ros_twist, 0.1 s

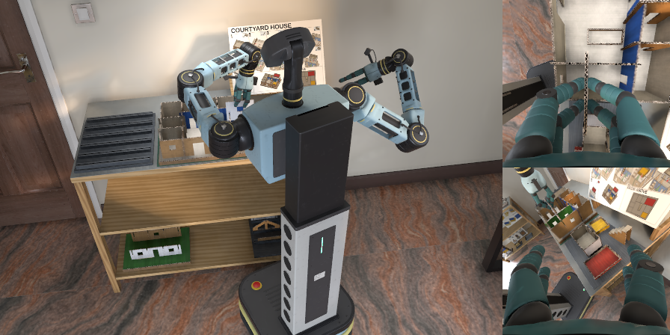R 283 -396 270, 57 62 -54, 55 -78 -32, 112, tips 19 -66 131, 19 66 131, -19 66 131, -19 -66 131. L 460 3 199, 3 23 -97, 94 -33 -5, 0, tips 19 7 130, 19 -6 130, -19 -6 131, -19 7 130. Base. Camera -1097 674 1307, 69 -31 -65, -44 -89 -4

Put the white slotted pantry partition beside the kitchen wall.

right_twist: {linear: {x: 0.000, y: 0.000, z: 0.000}, angular: {x: 0.00, y: 0.00, z: 0.00}}
right_gripper: {position: 0.112}
right_thumb: {thumb_x: 0.000, thumb_y: 0.000, thumb_z: 0.000}
right_index: {index_x: 0.000, index_y: 0.000, index_z: 0.000}
right_middle: {middle_x: 0.000, middle_y: 0.000, middle_z: 0.000}
right_ring: {ring_x: 0.000, ring_y: 0.000, ring_z: 0.000}
left_twist: {linear: {x: 0.002, y: 0.002, z: -0.024}, angular: {x: 0.00, y: 0.00, z: 0.00}}
left_gripper: {position: 0.000}
left_thumb: {thumb_x: 0.000, thumb_y: 0.000, thumb_z: 0.000}
left_index: {index_x: 0.000, index_y: 0.000, index_z: 0.000}
left_middle: {middle_x: 0.000, middle_y: 0.000, middle_z: 0.000}
left_ring: {ring_x: 0.000, ring_y: 0.000, ring_z: 0.000}
cmd_vel: {linear: {x: 0.000, y: 0.000}, angular: {z: 0.00}}
